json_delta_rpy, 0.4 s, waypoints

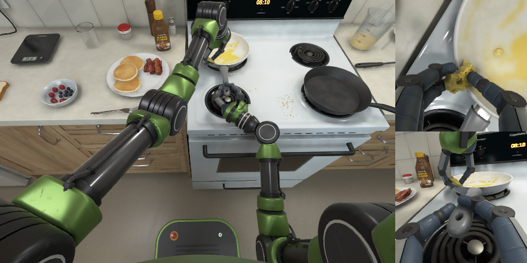R 611 -118 73, 98 19 -2, 19 -98 0, 10, tips 0 -15 144, 12 4 145, -12 20 146. L 782 -66 67, 19 23 -96, 50 -86 -11, 14, tips 0 16 146, 12 -15 147, -12 -15 146. Camera 102 -3 609, 51 -1 -86, -2 -100 0

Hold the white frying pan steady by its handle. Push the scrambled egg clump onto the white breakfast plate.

{"right": {"position": {"x": -0.2, "y": 0.4, "z": 0.2}, "rotation": {"roll": 0.0, "pitch": 0.0, "yaw": 0.3}, "grip": 0.00, "thumb": {"thumb_x": 0.0, "thumb_y": 8.3, "thumb_z": -3.3}, "index": {"index_x": 0.0, "index_y": 2.0, "index_z": 0.9}, "middle": {"middle_x": 0.0, "middle_y": -13.6, "middle_z": -4.5}}, "left": {"position": {"x": -0.1, "y": -4.1, "z": 6.0}, "rotation": {"roll": 6.7, "pitch": 3.8, "yaw": 0.3}, "grip": 0.00, "thumb": {"thumb_x": 0.0, "thumb_y": -9.0, "thumb_z": -0.4}, "index": {"index_x": 0.0, "index_y": 8.0, "index_z": 0.2}, "middle": {"middle_x": 0.0, "middle_y": 7.8, "middle_z": 0.1}}}
